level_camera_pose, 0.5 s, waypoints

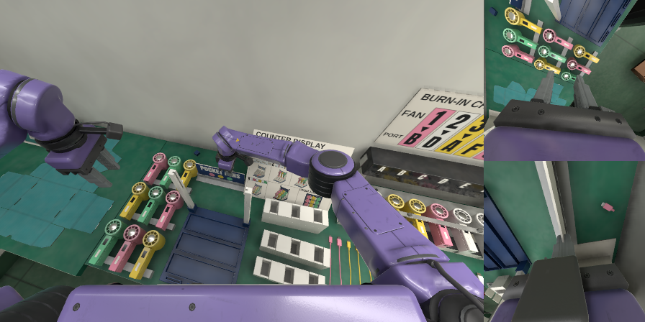R -52 669 418, 0 100 0, 26 0 97, 2. L -329 386 236, 1 100 0, 0 0 -100, 40. Base. Head 0 54. Camera 761, 0 81 58, 100 0 0
R487667355500600500526500597002 L418596309501600500500500400040 B500500500 E500500

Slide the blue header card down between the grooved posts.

R486619336484598488525516596000
